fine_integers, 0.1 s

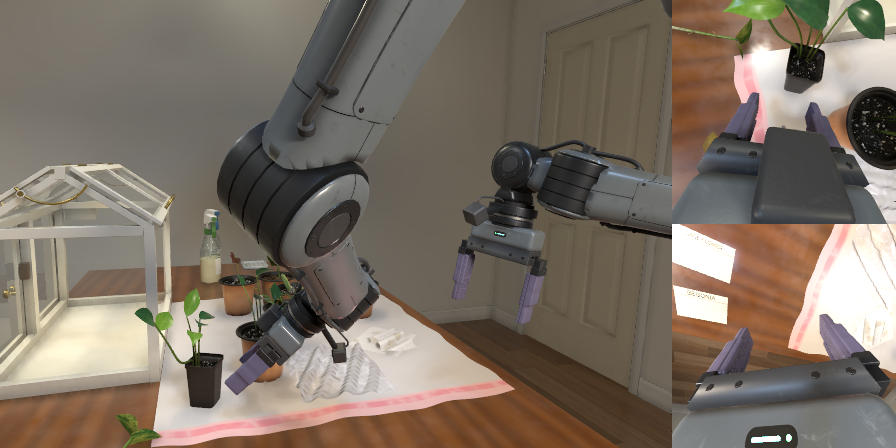R 385 21 198, 5 16 -99, 87 48 12, 94. L 519 380 69, 27 66 -71, 93 -37 1, 68. Base. Camera -174 447 405, 94 -30 -14, -30 -95 2
38481,2065,19808,-15636,-26641,-2513,9400,51852,37982,6905,-21214,-14433,-8869,6800,0,0,0

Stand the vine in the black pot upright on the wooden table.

38448,2081,19806,-15624,-26627,-2516,9400,53809,38058,5939,-20892,-13792,-9632,6800,1,3,-1
